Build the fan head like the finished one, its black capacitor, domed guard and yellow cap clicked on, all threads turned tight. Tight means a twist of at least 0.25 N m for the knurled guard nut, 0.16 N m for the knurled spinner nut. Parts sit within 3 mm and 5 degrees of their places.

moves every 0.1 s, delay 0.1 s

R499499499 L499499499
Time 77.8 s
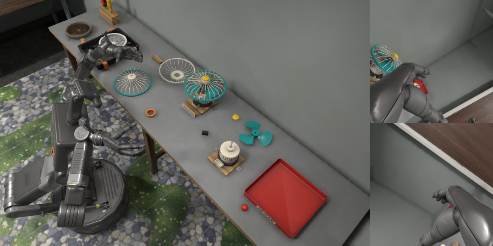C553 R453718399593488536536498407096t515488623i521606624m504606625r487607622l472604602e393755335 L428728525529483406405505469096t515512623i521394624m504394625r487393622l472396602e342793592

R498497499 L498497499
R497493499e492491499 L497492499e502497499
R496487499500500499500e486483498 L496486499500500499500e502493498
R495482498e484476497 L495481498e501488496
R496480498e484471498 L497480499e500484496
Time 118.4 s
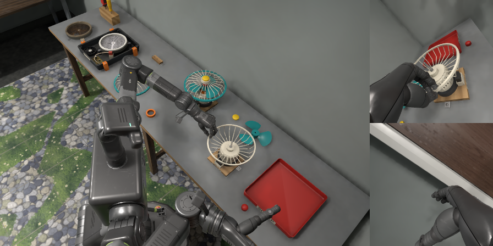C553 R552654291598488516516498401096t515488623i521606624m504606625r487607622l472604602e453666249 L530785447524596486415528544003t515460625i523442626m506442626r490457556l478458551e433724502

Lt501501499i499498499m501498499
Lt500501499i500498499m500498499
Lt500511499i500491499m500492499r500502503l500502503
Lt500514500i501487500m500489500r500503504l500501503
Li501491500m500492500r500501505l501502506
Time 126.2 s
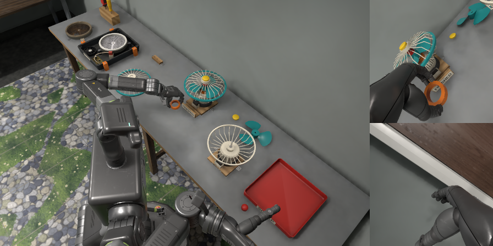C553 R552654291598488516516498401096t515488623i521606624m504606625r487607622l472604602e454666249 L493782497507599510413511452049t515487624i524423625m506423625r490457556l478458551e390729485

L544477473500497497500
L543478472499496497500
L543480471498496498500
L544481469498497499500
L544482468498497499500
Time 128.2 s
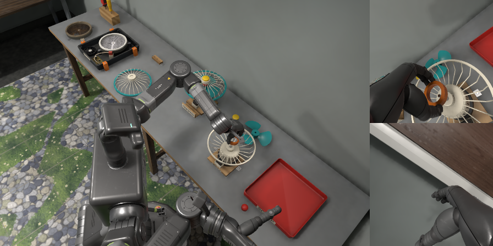C553 R552654290598488516516498401096t515488623i521606624m504606625r487607622l472604602e453666249 L558773434500600500425500433049t515487624i524423625m506423625r490457556l478458551e493713481

hold
hold
L499500501
hold
hold
hold
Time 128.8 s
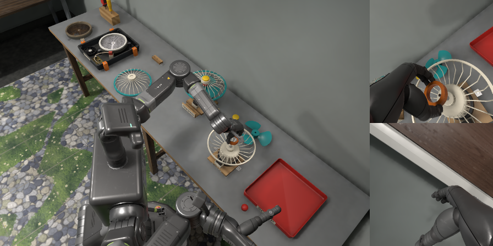C553 R552654290598488516516498401096t515488623i521606624m504606625r487607622l472604602e453666249 L557773434500600500425500434049t515487624i524423625m506423625r490457556l478458551e492713481

L500511501
L500523501
L499529501
L500526501499500500500
L499521501
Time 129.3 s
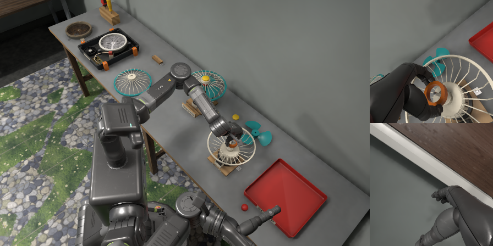C553 R552654290598488516516498401096t515488623i521606624m504606625r487607622l472604602e453666249 L557783434500600500425500434049t515487624i524423625m506423625r490457556l478458551e493719481

L499515501
L500510500e503502497
L500508500
L500508500
L500509500
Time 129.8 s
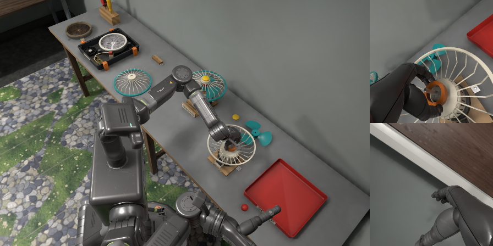C553 R552654290598488516516498401096t515488623i521606624m504606625r487607622l472604602e453666249 L557790435500600499425499434049t515487624i524423625m506423625r490457556l478458551e494721481

L500505500
hold
hold
hold
L499501500500507501500t500479497i499511499m500510498
L499501500500516501500t500481498i499510499
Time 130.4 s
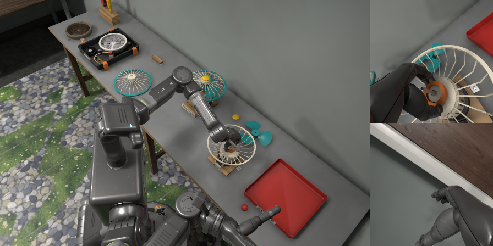C553 R552654290598488516516498401096t515488623i521606624m504606625r487607622l472604602e453666249 L557791434500600499425500434049t515487624i524423625m506424625r490457556l478458551e493722481

L500502500500530501500t500482498m500509498
L499502501500543500500i499509499e472494521
L498502501499550500500t501483498m500508498
L498502501499549501500
L498502501500543501500e484489509
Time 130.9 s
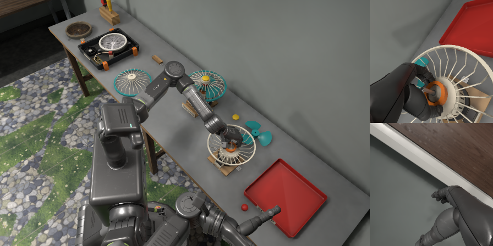C553 R552654290598488516516498401096t515488623i521606624m504606625r487607622l472604602e453666249 L557791434499600500400499504049t515487624i524423626m506423625r490457556l478458551e481720490

L498502501500537500500
L498502501500532500500t499485498
L498502501500531500500
L499502502500530501500
L499502502500530501500e503517499
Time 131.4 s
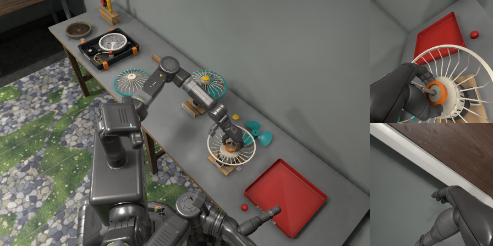C553 R552654290598488516516498401096t515488623i521606624m504606625r487607622l472604602e453666249 L557791434500600501417499556049t515487624i524423626m506423625r490457556l478458551e479717491

L499502502500532500500e503529499
L499502502500537500500e508535495
L499502502500539500500t499489499i499507499m500506499
L499502502500533501500t500496500i500502500m500502500
L499501502500521501500t500501500i500499500m500499500
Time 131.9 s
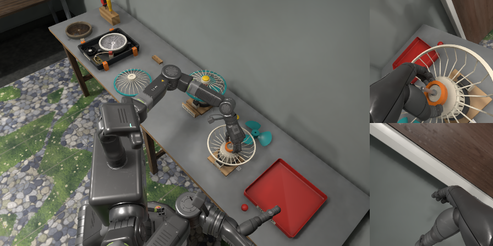C553 R552654290598488516516498401096t515488623i521606624m504606625r487607622l472604602e453666249 L557792434500600500466500594050t515487624i524422626m506423625r490457556l478458551e484729488

L499501502500504500500t500502500i500499500m500499500
L499500502500489500500t500502500i500499500m500499500
L499499502501476500500t500503500i500498500m500498500
L499498501501466500500t500505500i500494500m500494500r500501501l500501501e484485511
L499498501500463500500t500503500i499494500m500493500r500501502
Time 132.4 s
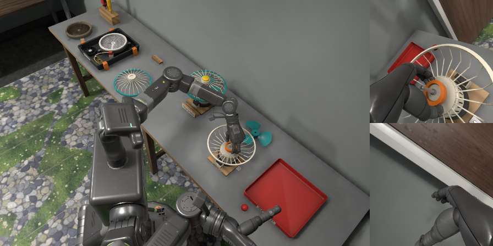C553 R552654290598488516516498401096t515488623i521606624m504606625r487607622l472604602e453666249 L557792434499600501453499588057t516490624i524418626m506418626r490457556l478458551e480727491

L500498500500464500500i499495499m500494499r500502506l500501504
L500498499500466500500i500499500m500498500r500501504l500501504
L500498499500468500500m500501500r500503504l501501506e498489501
L500499499500467500500r500501505
L501499499500465500500i500501500l501501504
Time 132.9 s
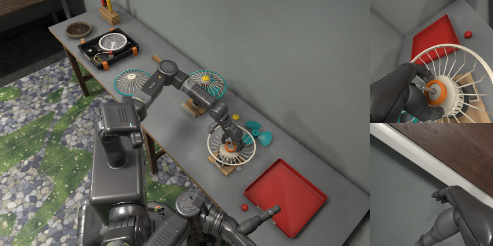C553 R552654291598488516516498401096t515488623i521606624m504606625r487607622l472604602e453666249 L557791435498600501410498543064t516493624i524413626m506413626r490460561l478460556e477721492

L501499500500463499500l500500502
L501498500500457499500r500500502e517505490
L501500500500449500500r500500501
L501499499500446500500e536504475
L501500500500445500500
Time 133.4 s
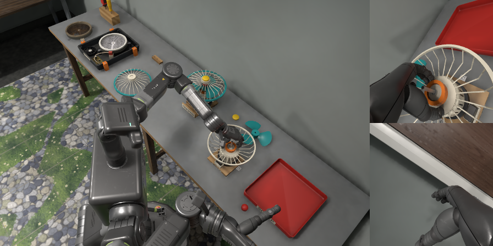C553 R552654291598488516516498401096t515488623i521606624m504606625r487607622l472604602e453666249 L557791434499600499406499466064t516493624i524414626m506414626r490460566l478461559e488724485

L501499500500445500500
L500500500500444501500e534509467
L499500500501444501500e533504464
L499500500501445501500t499498500i500501500m500502500e530491464
L499499500500445501500t499495500i500505500m500505500e527480464
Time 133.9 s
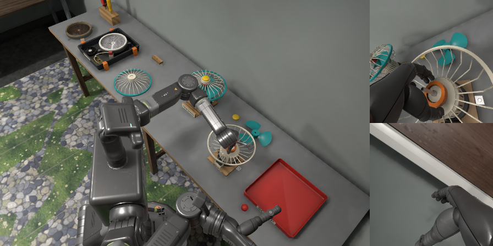C553 R552654290598488516516498401096t515488623i521606624m504606625r487607622l472604602e453666249 L557791434500600499480499402064t516493624i524414626m506414626r490460566l478461559e505726468

L500498501500446500500m500505500e520489470
L500498500500457500500t500495500i500505500m500505500
L499500500500474501500t501500500i500505500m500505500
L499500501500493500500i500505500m500505500
L500500501499509500500t501500500i500501500m500501500e499494502
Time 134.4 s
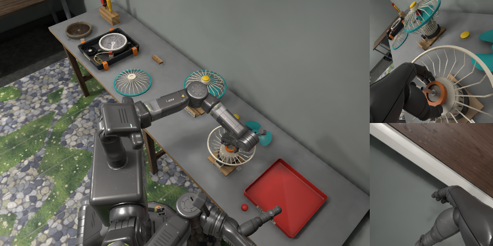C553 R552654290598488516516498401096t515488623i521606624m504606625r487607622l472604602e453666249 L557791434500600500551500414053t515488624i524421626m506420626r490460566l478461559e511725459

L500499501499528500500t500494500i500502500m500502499
L500499500500545500500t500488499i499504499m500504498r500500497l501500498
L499500500500553500500t500484498i499507499m500507498
L499500501500554500500r500500497l501500497e480485528
L499499501500555500500t499485498i499508499m500509498r500500497
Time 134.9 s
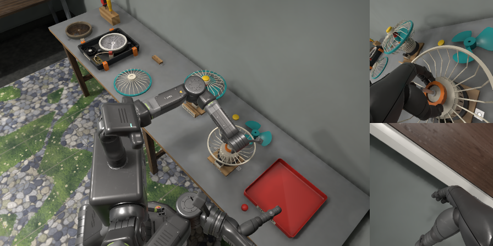C553 R552654290598488516516498401096t515488623i521606624m504606625r487607622l472604602e453666249 L557791434500600499485499401050t516487624i524422625m506421625r490460563l479461558e505718468

L499499501500555500500r500500497l501500498
L499499501500555500500r500500497l500500498e466492535
L499499502499555500500m500508499r500500497l500500498
L499500502499555500500e463494531
L498500502500554499500t498485498r500499497l500499498
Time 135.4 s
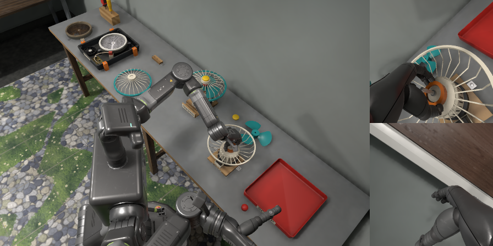C553 R552654290598488516516498401096t515488623i521606624m504606625r487607622l472604602e453666249 L557791434498600500408498461050t517487624i524422625m506422625r490460559l479460554e488715485

L499500502500548499500
L499500502499540500500
L499500502499534501500t498486498i500508499m500509498r499499499l500499498e492489503
L500500502499531500500
L500500503500529500500
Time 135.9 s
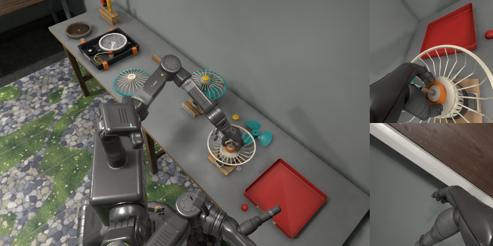C553 R552654290598488516516498401096t515488623i521606624m504606625r487607622l472604602e453666249 L557791434499600501407499537049t516486624i524422625m506421626r490459557l478459552e480711490

L500500503500527500500r500498499e497513504
L501500502500526500500e497525504
L501500503499530501500e499532503
L501500502499535501500e507535497
L501499502499539501500t498488498i499507499m500508498e512534492
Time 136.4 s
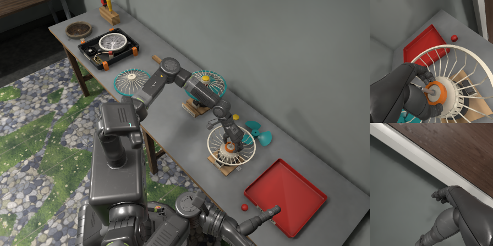C553 R552654290598488516516498401096t515488623i521606624m504606625r487607622l472604602e453666249 L557791434500600501446499584049t516486624i525422625m507421625r490457556l478459551e481723490

L501499502499532500500t499495500i499503500m500503500
L501500502499523500500t500501500i500499500m500499500
L500499501500512500500t500501500
L500499501t499502500i500498500m500498500
Lt499502500i500498500m500498500
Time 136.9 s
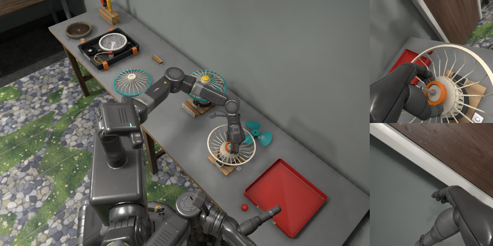C553 R552654290598488516516498401096t515488623i521606624m504606625r487607622l472604602e453666249 L557791434501600501480499598053t517488624i525420625m507419626r490457556l478459551e485729487

L500499501500500501500t499504500i500495500m500496500r500500501
Lt499504500i500495500m500495500r500501502l501502503
Li499496500m500497500r500502506l501502505
Lr500501504l500501504
L500500500500494500500i499500500l500501502
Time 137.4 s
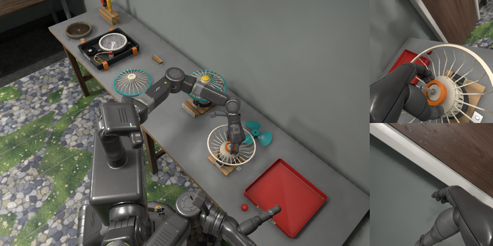C553 R552654290598488516516498401096t515488623i521606624m504606625r487607622l472604602e453666249 L557791434500600501480499598063t516492624i524414625m507414626r490459560l479461554e486729487

L500500500500487500500r500502503l500500502
L500499500500477500500r500502504
L500499500500467500500e484485511
L499499500500463500500r500500502l500500502
L499499500500464500500r500499501
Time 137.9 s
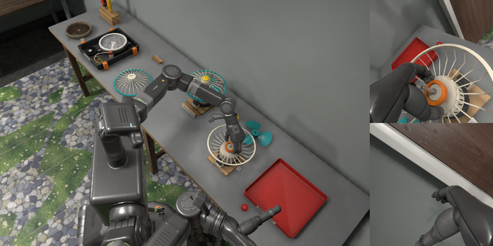C553 R552654290598488516516498401096t515488623i521606624m504606625r487607622l472604602e453666249 L557792435499600501438498578063t515492624i523414625m507414626r490461565l478461557e479724491

L499499499500466500500r500499501
L500499499500467500500r500499501l501500501
L501499499500467500500l501500501e498505501
L501500500500465500500
L501500501500463500500
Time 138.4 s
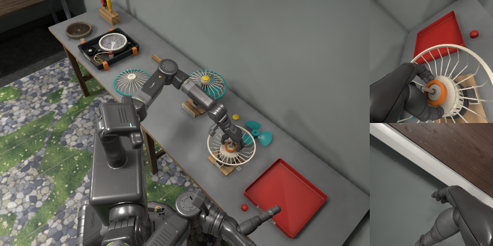C553 R552654290598488516516498401096t515488623i521606624m504606625r487607622l472604602e453666249 L557791434498600501406498534063t515492624i523414625m507414626r490460566l479461559e477723492

L501499500500458499500
L501499500500451499500e525504485
L501499500500446500500
L501499500500445500500
L501500500501444500500e538508468
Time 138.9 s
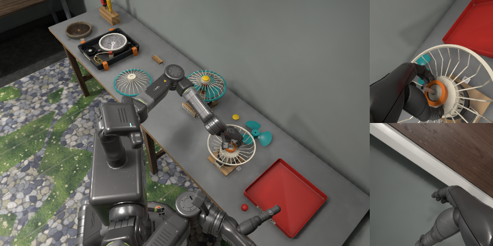C553 R552654290598488516516498401096t515488623i521606624m504606625r487607622l472604602e453666249 L557791434499600499413499451063t515492624i523414625m507414626r490460566l479461559e490727484

L500500500501444501500
L499500499500444501500e533504465
L499501499500445501500t500499500m500501500e531490464
L500499500500445501500t500495500i500505500m500505500e528477464
L500498501500445501500e522483468
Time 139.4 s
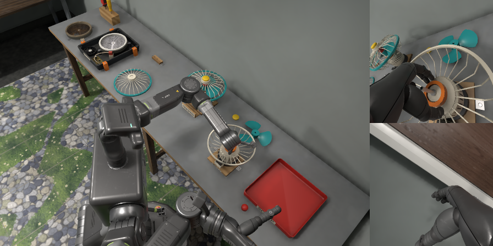C553 R552654290598488516516498401096t515488623i521606624m504606625r487607622l472604602e453666249 L557792434500600499495499400063t515492624i523414625m507415626r490460566l479461559e507725465

L500498501500455500500t500495500i500505500m500505500
L499499501500470500500t500496500i500505500m500506500
L499499501500489500500t500496500i500505500
L499500501500505501500t500501500i501500500m500501500
L499500500500524500500t500494500i500501500m499503499r500500499e496492508
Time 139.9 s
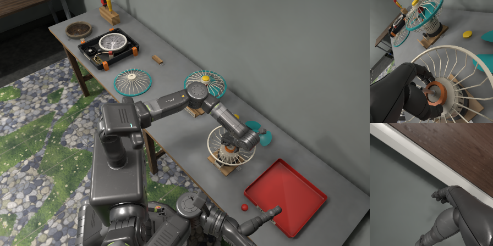C553 R552654290598488516516498401096t515488623i521606624m504606625r487607622l472604602e453666249 L557791434500600499547499412052t516488625i524421626m507421626r490460566l479461559e511725459

L499500500500542500500t500488499i500504500m500505499r500500497l500500498
L499499501500551500500t500484498i499507499m500507498e486485522
L499499501500555500500t499486498r500500497l501500497
L499499501500555500500t499484498i499508499m500509498r500500497
L499499502500554500500r500500497l501499498e473489531
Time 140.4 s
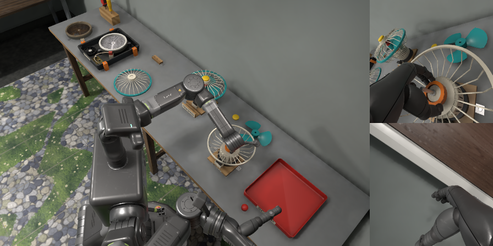C553 R552654290598488516516498401096t515488623i521606624m504606625r487607622l472604602e453666249 L557792434500600499469499405049t516486624i524422625m506421625r490460563l479461557e503718471

L499499502500554500500r500500497l500500498
L499499501499555500500i499507499m500508498r500500497l500500498e464493533
L499499501499555500500
L499500502499555500500t498485497r500499497l500499498
Re500501500 L499500502500550499500e472495519
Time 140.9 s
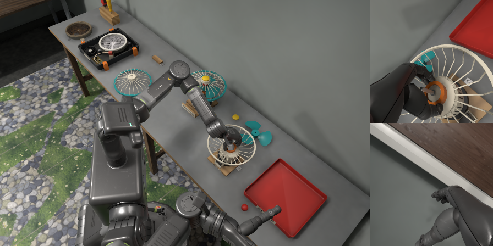C553 R552654290598488516516498401096t515488623i521606624m504606625r487607622l472604602e453665249 L557792434498600500403498476049t517486625i524422625m506421625r491460559l479460554e485715487

L499500502500541499500
L500499502499535500500t497486498r499499499l500499499
L500499502499531501500
L500499502500529500500
L501499502500527500500r500499499l500499499e498508502
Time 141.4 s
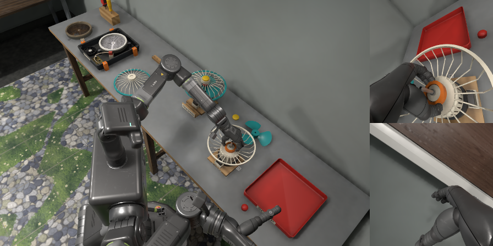C553 R552654290598488516516498401096t515488623i521606624m504606625r487607622l472604602e453665249 L557792434499600501411498545049t515485624i524421625m506421625r490458557l478459552e480712490

L501499502500527500500e498522503
L501499502500529500500e499531503
L501499502499534501500e505534498
L501499502499539501500r500499500e510535493
L501499502499534500500t499493500i500504500m500504500
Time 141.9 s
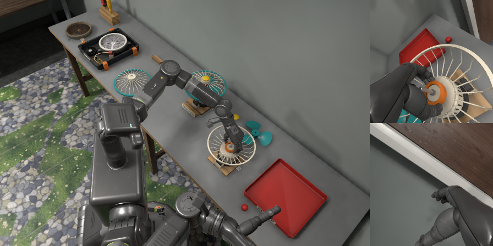C553 R552654290598488516516498401096t515488623i521606624m504606625r487607622l472604602e453666249 L557792434499600502450498586049t515485624i524421625m506421625r490458556l478458551e482726489

L501499501499525500500t500501500i500499500m500500501r500501500
L501499501500510500500m500499500r500501500
L501499501500495501500t500502500i500498500m500499500
L500499501500480501500t499502500i500498500m500498499
L500499501500469500500t499503500i500497500m500497500e484486511
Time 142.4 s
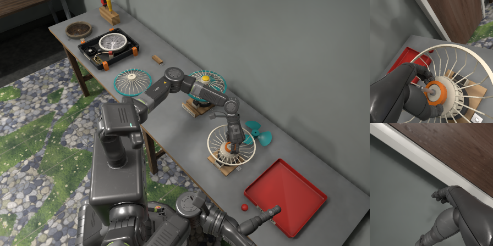C553 R552654290598488516516498401096t515488623i521606624m504606625r487607622l472604602e453666249 L557792434499600501469499595054t516487624i524419625m506419626r490458556l478458551e483729489

L500499501500463500500t499505500i499495500m500494500r500502502l500501501
L500499500500463500500i499495500m500495500r500501506l501502505
L499500499500466500500i500497500m500498500r500501505l500502504
L499500499500468500500t500501500r500500504l501502506
L500499499500467500500i500501500r500500502e498503501
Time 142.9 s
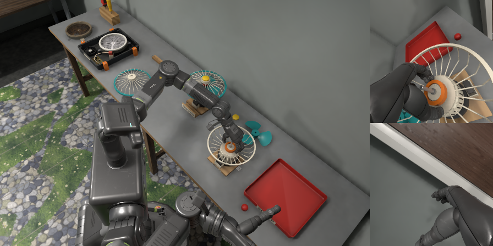C553 R552654290598488516516498401096t515488623i521606624m504606625r487607622l472604602e453666249 L557792435499600501418498558064t515492624i524413625m507413626r490460561l478460555e477722492

L501499500500465500500r500500502l501501504
L501499501500463500500r500500502l500500502
L501499500500460499500r500500502
L501500500500453499500r500500502e523506486
L502499500500447500500r500500502
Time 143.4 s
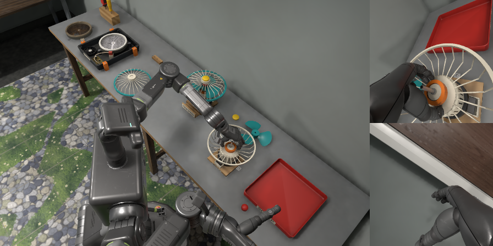C553 R552654291598488516516498401096t515488623i521606624m504606625r487607622l472604602e453666249 L557792434499600500401499483064t515493624i524414625m506414626r490460565l479461559e482726489

L501499500500445500500
L501500500500444500500e539507467
L500500500501444501500
L500500500501446501500e533506465
L499501499500445501500e531493465
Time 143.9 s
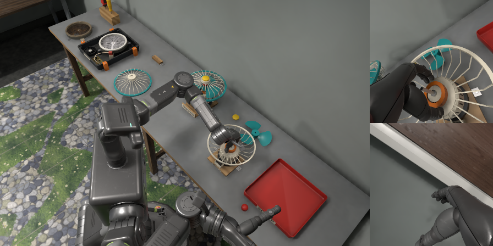C553 R552654290598488516516498401096t515488623i521606624m504606625r487607622l472604602e453666249 L557792434500600499462499408064t515493624i524414625m506414626r490460566l479461559e500730473

L499500500500445501500t500495500i500505500m500505500e529480464
L500498501500445501500e523482468
L500498501500451500500i500505500m500505500
L499499500500466500500t500496500i500505500m500506500e509504485
Lt500496500i500505500m500506500
